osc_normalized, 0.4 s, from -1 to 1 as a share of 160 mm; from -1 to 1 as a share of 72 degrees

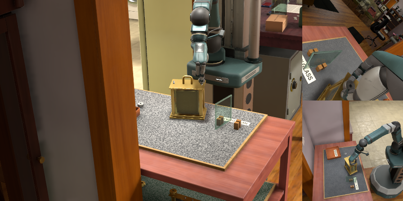R 582 287 167, -3 -1 -100, 89 46 -3, 9, tips 16 29 124, 15 64 125, 7 44 67. Base. Camera 2008 1218 897, -69 -58 -43, -62 78 -5

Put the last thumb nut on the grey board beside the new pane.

[0.001, 0.001, 0.013, 0.000, 0.000, 0.000, 1.00, 0.000, 0.000, 0.000, 0.000, 0.000, 0.000, 0.001, 0.000, -0.015, 0.000, 0.000, 0.000]
